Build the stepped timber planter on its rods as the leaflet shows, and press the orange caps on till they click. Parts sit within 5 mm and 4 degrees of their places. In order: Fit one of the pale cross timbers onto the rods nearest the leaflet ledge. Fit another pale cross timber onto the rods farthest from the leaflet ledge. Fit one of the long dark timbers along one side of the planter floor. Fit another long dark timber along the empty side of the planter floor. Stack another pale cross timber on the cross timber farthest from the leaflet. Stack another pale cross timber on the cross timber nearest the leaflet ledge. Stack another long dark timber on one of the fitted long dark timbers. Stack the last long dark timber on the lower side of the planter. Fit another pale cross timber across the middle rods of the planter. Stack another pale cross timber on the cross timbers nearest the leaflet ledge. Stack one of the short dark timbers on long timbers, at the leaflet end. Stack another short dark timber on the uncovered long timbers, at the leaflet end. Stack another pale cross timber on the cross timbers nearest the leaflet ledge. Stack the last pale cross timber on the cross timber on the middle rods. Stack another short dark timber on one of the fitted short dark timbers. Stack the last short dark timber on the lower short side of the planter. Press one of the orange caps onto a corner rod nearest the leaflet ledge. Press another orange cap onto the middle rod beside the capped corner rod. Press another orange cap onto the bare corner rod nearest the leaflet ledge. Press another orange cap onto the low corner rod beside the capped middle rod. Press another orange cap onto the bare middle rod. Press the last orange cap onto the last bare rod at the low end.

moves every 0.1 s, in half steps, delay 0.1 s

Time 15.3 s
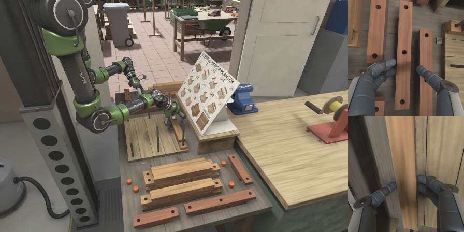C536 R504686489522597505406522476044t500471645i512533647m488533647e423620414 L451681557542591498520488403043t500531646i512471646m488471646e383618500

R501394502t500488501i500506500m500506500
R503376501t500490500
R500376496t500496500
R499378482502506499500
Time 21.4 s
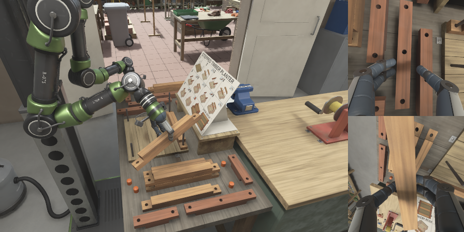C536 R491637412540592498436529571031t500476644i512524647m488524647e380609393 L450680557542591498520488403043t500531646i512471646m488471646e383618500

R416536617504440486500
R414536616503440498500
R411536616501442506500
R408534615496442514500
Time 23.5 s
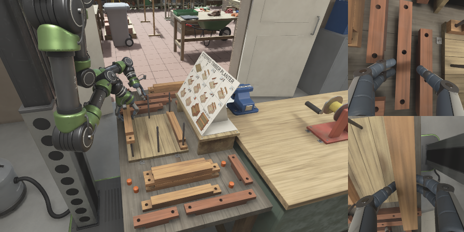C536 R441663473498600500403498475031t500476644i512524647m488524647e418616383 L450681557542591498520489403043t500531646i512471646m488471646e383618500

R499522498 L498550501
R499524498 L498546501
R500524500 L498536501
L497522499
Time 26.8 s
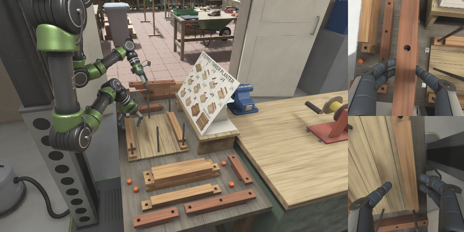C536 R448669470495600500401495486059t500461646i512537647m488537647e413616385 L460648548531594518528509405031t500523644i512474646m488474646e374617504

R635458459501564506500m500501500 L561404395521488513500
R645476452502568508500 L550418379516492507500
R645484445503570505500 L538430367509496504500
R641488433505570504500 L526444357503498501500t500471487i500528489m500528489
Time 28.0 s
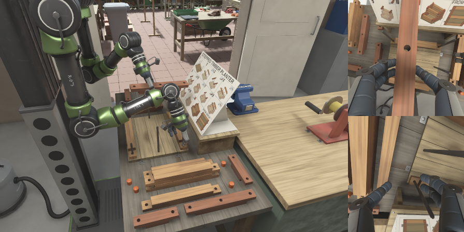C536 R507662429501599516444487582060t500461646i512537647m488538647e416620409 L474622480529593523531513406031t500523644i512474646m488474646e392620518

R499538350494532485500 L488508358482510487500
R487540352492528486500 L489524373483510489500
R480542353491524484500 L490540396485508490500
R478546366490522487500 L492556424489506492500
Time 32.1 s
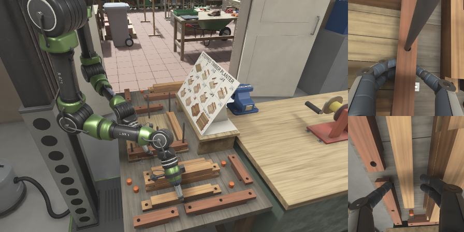C536 R506682379520598506475500597060t500461646i512537647m488538647e407619413 L472688441544589505524494403032t500524644i512475646m488474646e390620520

Lt500492498i500508498m500508498
L499496498t500501500i500499500m500499500
L499492498t500502500i500498500m500498500
L497474499t500503500i500498500m500498500
L497450499t500504500i500497500m500497500
L498418501t500512501i500490500m500490500
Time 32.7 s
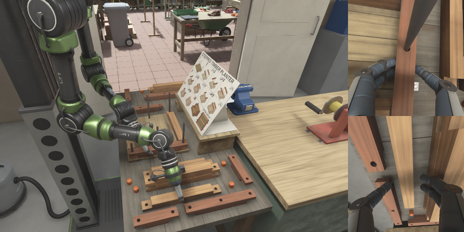C536 R506682379520598506475500597060t500461646i512537647m488538647e407619413 L472686441544589505524494403038t500526644i512471647m488471646e389620521

L498394501i500490500m500489500
L497378504t500508500i500493500m500493500
L498372505501500502500t500504500m500498500
L499374523505500504500
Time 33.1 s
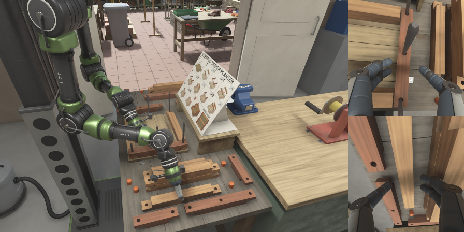C536 R506682379520598506475500597060t500461646i512537647m488538647e407619413 L472670441544589505524494403058t500537645i512462647m488462646e389620522

L503382546509500509500
L505408584516500516500
L507440615523500521500
L508474638527500524500
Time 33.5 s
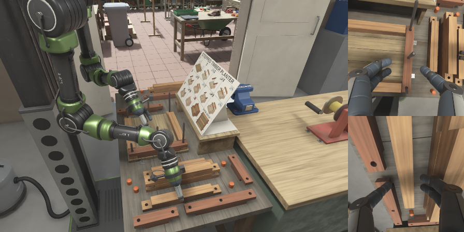C536 R506682379520598506475499597060t500461646i512537647m488538647e407619413 L472649448540591509524499403060t500539645i512462647m488462646e389620521

L507498649531500526500
L507512654531500526500
L507516654531500526500
L507520654528498526500
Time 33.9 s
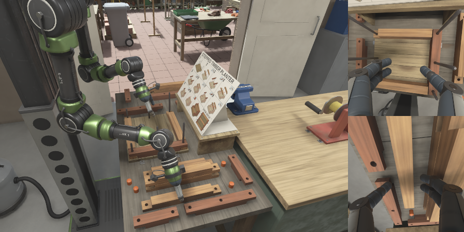C536 R506682379520598506475500597060t500461646i512537647m488538647e407619413 L473647473526594524522519404060t500539645i512462647m488462646e387620521

L507524654527498524500
L506528655523498521500
L506530655520498519500
L505534653515496515500
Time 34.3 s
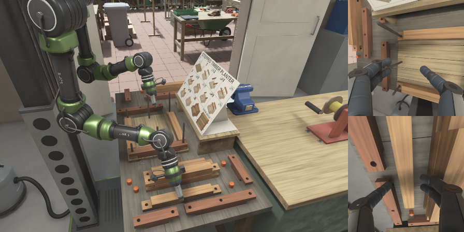C536 R506682379520598506475500597060t500461646i512537647m488538647e407619413 L475650501512592538518536409060t500539645i512462647m488462646e386620519

L505538653511496512500
L505542653508496510500
L505546653502496508500
L504550651497494504500
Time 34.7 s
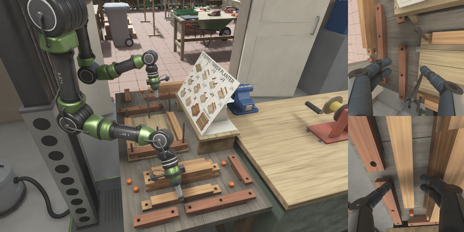C536 R506682379520598506475500597060t500461646i512537647m488538647e407619413 L476657528504590544517543411060t500539645i512462647m488462646e387620517

L501552650494494501500
L501554650490492499500
L500558649485492497500
L501562646481492495500
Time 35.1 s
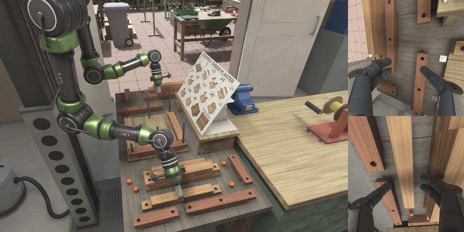C536 R506682379520598506475500597060t500461646i512537647m488538647e407619413 L476667558500592540520539410060t500539645i512462647m488462646e395620519

L500564637479492491500
L499560606484492491500
L498552570490494494500
L496532534
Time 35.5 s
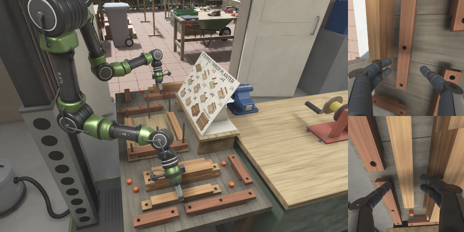C536 R506682379520598506475500597060t500461646i512537647m488538647e407619413 L477676578502596529525528407060t500539645i512462647m488462646e403619525

L498514513
hold
hold
hold
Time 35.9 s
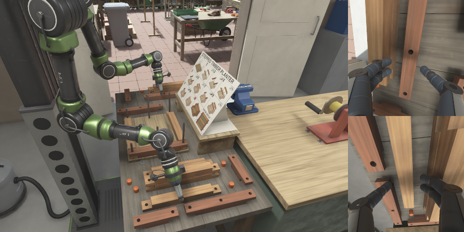C536 R506682379520598506475500597060t500461646i512537647m488538647e407619413 L477681583503596527526526407060t500539645i512462647m488462646e405619528

L498516501t500496500i500504500m500504500
L498534501499500498500t500495500i500505500m500505500
L498548501t500495500i500505500
L497552499t500495500i500505500m500505500
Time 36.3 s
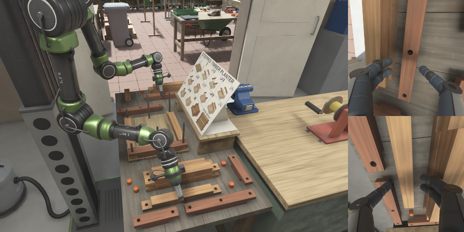C536 R506682379520598506475500597060t500461646i512537647m488538647e407619413 L477685583503596527526525407053t500535645i512465647m488465646e405619528

L499546498t500495500i500505500m500505500
L499536498t500495500i500505500m500505500
L500520500t500495500i500505500m500505500
Lt500495500i500505500m500505500
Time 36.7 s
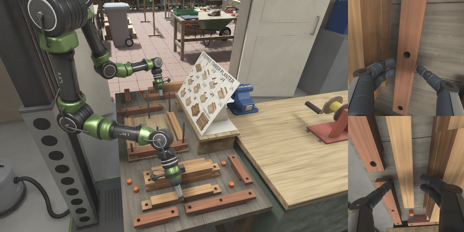C536 R506682379520598506475500597060t500461646i512537647m488538647e407619413 L477693582503596527526525407042t500530645i512471647m488470646e406618529

L497502499t500495500i500505500m500505500
L497500499t500501500i500501500m500505500
Lt500488496i500510497m500509498
Lt500475490i500520494m500518494
Lt500466483i500527490m500525490
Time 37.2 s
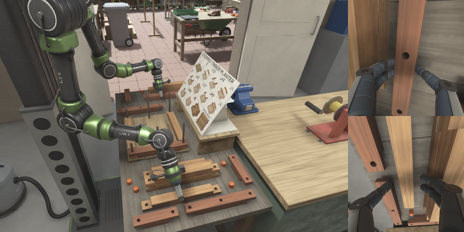C536 R506682379520598506475500597060t500461646i512537647m488538647e407619413 L477693583504596527526525407034t500526645i512474646m488474647e406618529

Lt500468484m500525490
Lt500468485i500527490m500526490
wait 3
L500496500
hold
hold
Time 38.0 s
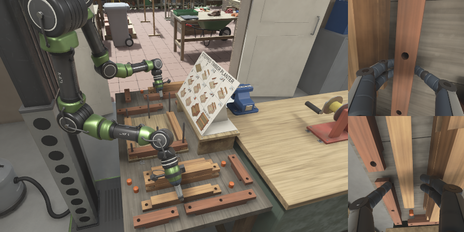C536 R506682379520598506475500597060t500461646i512537647m488538647e407619413 L477693583504596527526525407032t500524644i512474646m488475646e406618529

hold
L499476498
L498450497
L495418487
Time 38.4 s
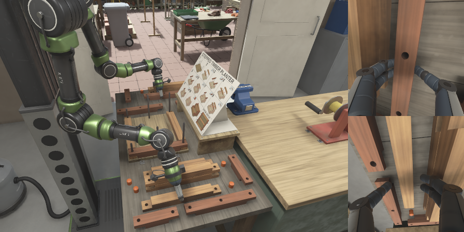C536 R506682379520598505475500597060t500461646i512537647m488538647e407619413 L477690583504596527526525407032t500524644i512474646m488475646e405618528

L490398474500498500500
L479400441
L466414409
L457428385499498503500
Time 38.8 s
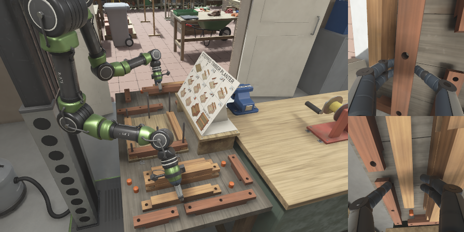C536 R506682379520598505475500597060t500461646i512537647m488538647e407619413 L474673574503596527527525407032t500524644i512474646m488475646e399620522

L456432376
L458432375498498501500
L459432376
L459430376
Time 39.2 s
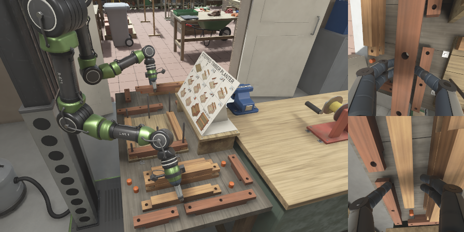C536 R506682379520598506475500597060t500461646i512537647m488538647e407619413 L468662554502596527528525407032t500524644i512474646m488475646e389620515

L460428378
L463426379499500498500
L464424381499502498500
L466430384498502497500t500469486i500528489
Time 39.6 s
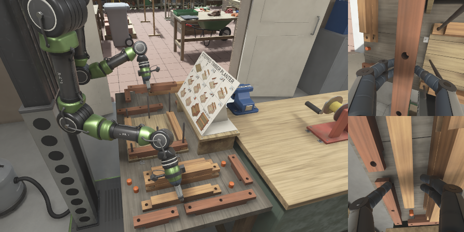C536 R506682379520598506475500597060t500461646i512537647m488538647e407619413 L460648530503596527528525407032t500524644i512474646m488475646e374618513

L469444394498504497500
L477480421
L485510453
L494522481
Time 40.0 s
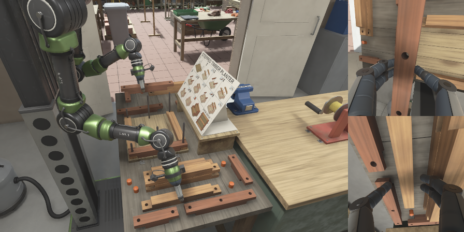C536 R506682379520598506475500597060t500461646i512537647m488538647e407619413 L456642516505596527527525407032t500524644i512474646m488475646e370617517

hold
hold
hold
hold
hold
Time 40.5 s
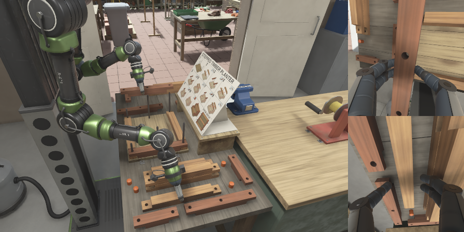C536 R506682379520598506475500597060t500461646i512537647m488538647e407619413 L456644514505596526527524407032t500524644i512474646m488475646e368617518

hold
L497500499
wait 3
R500512500499500498500t500504500i500496500m500496500 L498506501501500497500
R500526500t500505500i500495500m500495500 L498514501503502496500
R498540501t500505500i500495500m500495500 L498520501t500470487m500527489
R498542501t500505500i500495500m500495500 L497522499
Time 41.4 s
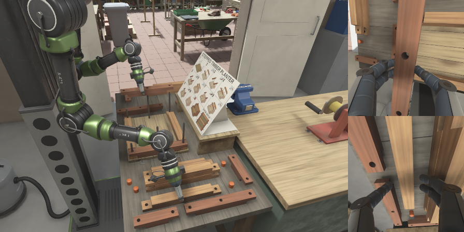C536 R506685379520598505475500597053t500464646i512534647m488534647e407619413 L456646514506596527526525407032t500524644i512474646m488475646e366616518

R498540501t500505500i500494500m500495500 L498520501
R500530500t500506500i500494500m500495500 L498518501
R500518500t500506500i500494500m500495500 L498512501
Rt500506500i500494500m500495500
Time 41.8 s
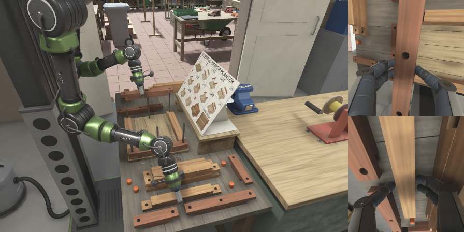C536 R506691379520598505475500597043t500469646i512529647m488530647e408619413 L456650514506596527526525407032t500525644i512475646m488475646e365616518

Rt500506500i500494500m500495500
Rt500501500i500499500m500495500
Rt500507498i500494498m500495499
Rt500521492i500483494m500485495
Rt500532485i500474490m500476491
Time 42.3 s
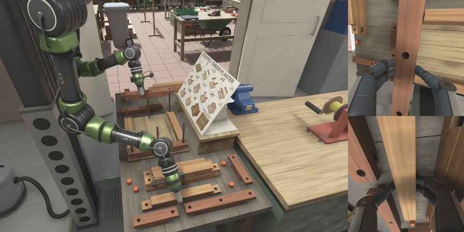C536 R506693379520598505475500597033t500475646i512524647m488525647e409619413 L456650514506596527526525407032t500525644i512475646m488475646e365616518

Rt500535482i500472488m500474489 L497502499
Rm500473489 L497518499
Rt500533484i500471488 L497540499499500498500
Rt500532484 L498568501
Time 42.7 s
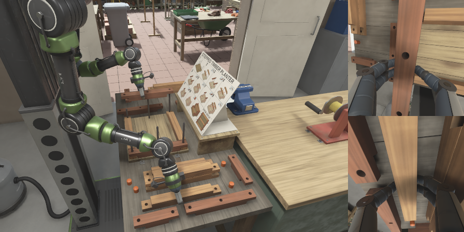C536 R506693379520598505475500597031t500476644i512525647m488525647e409619413 L456654514506596527526525407032t500525644i512475646m488475646e364615518

L498586501
L498596501499500498500
L498596501498500497500
L497584502
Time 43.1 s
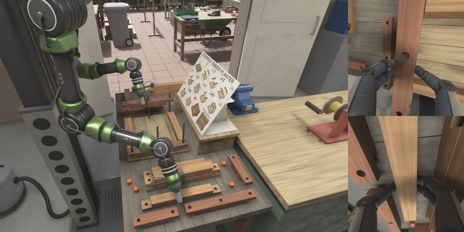C536 R506693379520598505475500597031t500476644i512525647m488525647e409619413 L456670514507596527526524407032t500525644i512475646m488475646e361615518

L497570502
L497558502
L497552502
L497544502
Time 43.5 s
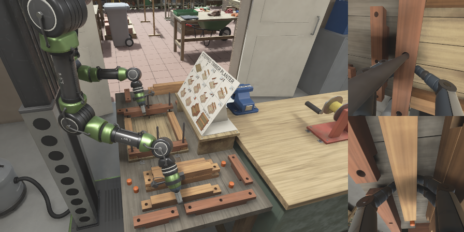C536 R506693379520598505475500597031t500476644i512525647m488525647e409619413 L456682515507596526527523406032t500525644i512475646m488475646e361615517

L498538501
L498532501
L498526501
L498516501
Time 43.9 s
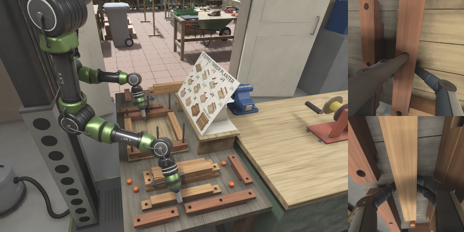C536 R506693379520598505475500597031t500476644i512525647m488525647e409619413 L456688515508596526527523406032t500525644i512475646m488475646e362615517

hold
hold
hold
R498476501 Lt500484495i500514496m500514496
R498448501 L498500501t500499500i500501500m500501500
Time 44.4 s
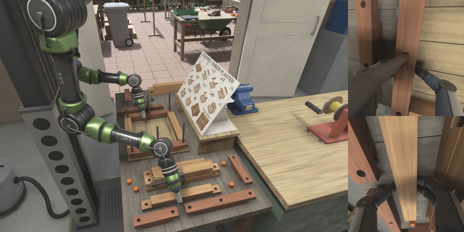C536 R506692379520598505475500597031t500476644i512525647m488525647e409619413 L456689515508596526526523406032t500525644i512475646m488475646e362615517

R498414501 L498496501500500500500t500501500i500499500m500499500
R498392501 L498492501t500502500i500498500m500498500
R499380503500498500500 L498478501t500503500i500497500m500497500
R498376508500496500500 L498460501t500508500i500492500m500492500
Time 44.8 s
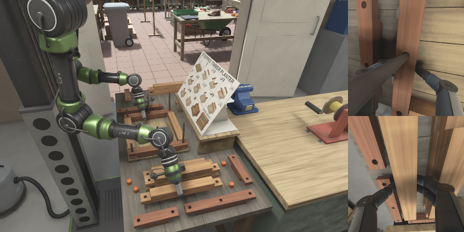C536 R506677379521598505475500597031t500476644i512525647m488525647e407619413 L456688515508596526526523406038t500528645i512473646m488473646e362615517

R496378525503492501500 L497430504500502500500t500512500i500490500m500490500
R490382544503488501500 L499408510501506502500t500509500
R488394573504480503500t500532485m500472488 L500400532507518505500
R483408597505472502500 L502410558516532507500t500501501
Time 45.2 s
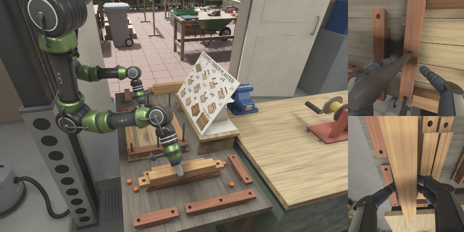C536 R505654386520598507468499595031t500476644i512525647m488525647e406619413 L456673517508596527522524406058t500539645i512463646m488463646e361615516

R478428617506464503500 L504434582521546509500
R474446631506460503500 L507458595525554509500
R465458636506454503500 L506474602529560507500
R455468637506450503500 L506480606530562504500m500499501
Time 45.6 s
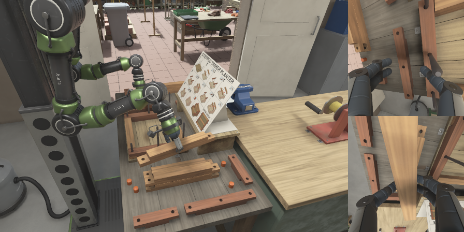C536 R502644405516598513450496587031t500476644i512525647m488525647e404619410 L457664530513593535496536407059t500539646i512463646m488463646e365616513

R442476635504446503500 L504480610530564501500
R430482630503444501500 L502480611531564499500
R418492625503440501500 L502480611532566496500
R410498618503438501500 L503480613532566491500
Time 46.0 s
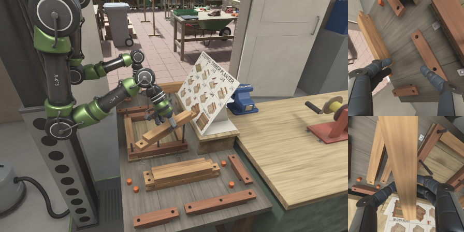C536 R491639429509598519425495566031t500476644i512525647m488525647e399617403 L458661550528585544462552423059t500539646i512463646m488462647e369617509

R399508611502436499500 L507482612528566489500
R393514605501436497500 L509484612524568489500
R387522597501434497500 L512486608520568491500
R385526589503434496500 L514488604515570494500
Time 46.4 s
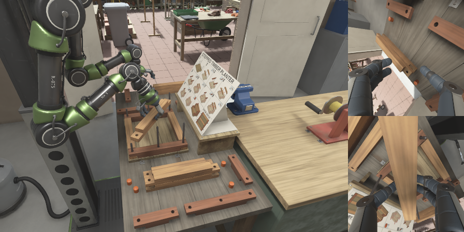C536 R471641450502598520404496528031t500476644i512525647m488525647e396613386 L460657572554575538438566457059t500539646i512463646m488462647e377618504

R383530581502436495500 L519490597510570497500
R385536573502438495500 L524492592506572503500
R397546562503446496500 L527496581503570510500
R413558548503456496500 L532500574503570517500
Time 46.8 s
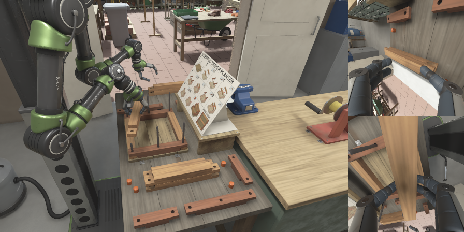C536 R453646462498598520400499495031t500476644i512525647m488525647e403611374 L464656586565574518427567486059t500539646i512463646m488462647e387620510

R437564535503468498500 L536504560504568523500
R458564523502480499500 L540504551504566528500
R476558511503488501500 L542506539507562533500
R487548505 L542508530510558538500
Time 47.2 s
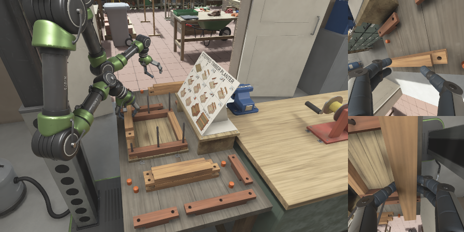C536 R442658469496598520403501476031t500476644i512525647m488525647e413610368 L471657598553584491419554523059t500539646i512463646m488462647e404618532

R493530499 L544512521516556541500
R496512497500500500500t500531486 L545512516519556542500
L545514512525554541500
L546514509527554540500
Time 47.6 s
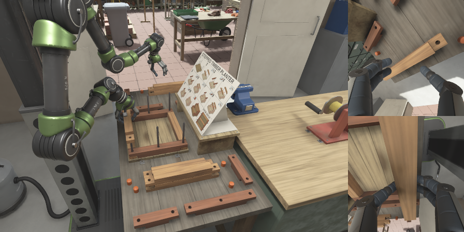C536 R442662469495598520403501475031t500476644i512525647m488525646e413610368 L479660601526596486422529556059t500539646i512462646m488462647e417614540

L546516509531554535500
L546514509533554534500
L544516510537552530500
L543516508538552527500
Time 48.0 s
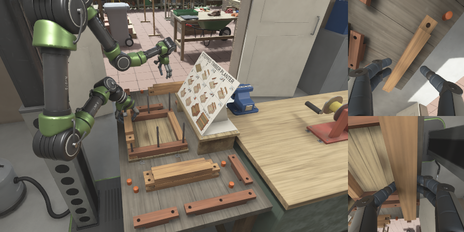C536 R442662469495598520403501475031t500476644i512525647m488525646e413610368 L486663603504600498439503579059t500539646i512462646m488462647e424612540

L542518509540552523500
L540520505538550520500
L530532504532540512500
L519538501522526506500
